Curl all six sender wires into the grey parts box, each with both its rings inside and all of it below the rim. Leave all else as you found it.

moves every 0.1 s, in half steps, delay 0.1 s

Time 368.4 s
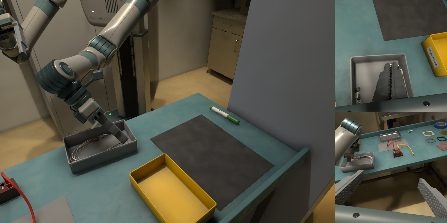C536 R364571416541551424409523467128e308599517 L468619373558581499545466418003e434576458

hold
hold
hold
hold
hold
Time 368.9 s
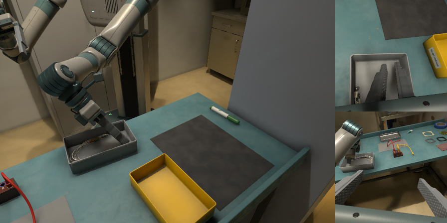C536 R364571416541551424409523467128e308599517 L468620373559581499546465418018e434577459

hold
L499480501503500503500
L491456503508500506503
L483422502514500509500
L476396504518502510522
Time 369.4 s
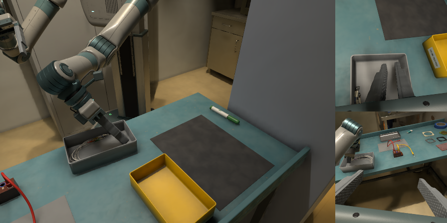C536 R364571416541551424409523467128e308599517 L468617373558582500547467418021e434575458

L472380505522504512500
L469374505524506513534e510400449
L467378506525510512500e509396452
L470386506524512513518e501390460
L476410507518510510500e493404473
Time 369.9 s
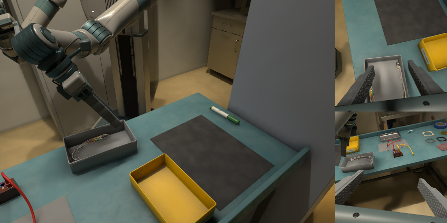C536 R364571416541551424409523467128e308598517 L461594374551585511546484413078e434558449

L482436504513508507500e493422481
L490466504e499454487
L497484503504502502500
hold
hold
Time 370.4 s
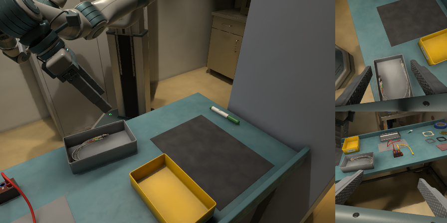C536 R364571416541551424409523467128e308598517 L457581374548586517541495409091e432543446

hold
hold
hold
hold
hold
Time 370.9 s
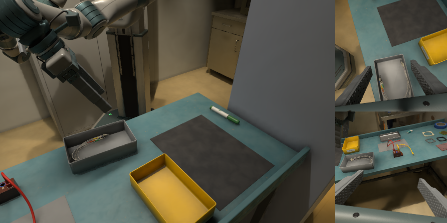C536 R364571416541551424409523467128e308598517 L457581374548586517541495409091e432543446

hold
hold
hold
hold
hold
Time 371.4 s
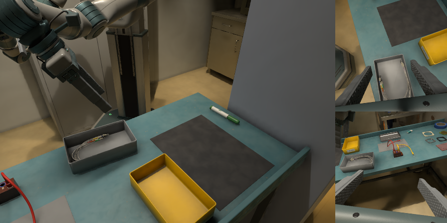C536 R364571416541551424409523467128e308598517 L457581374548586517541495409091e432543446

done
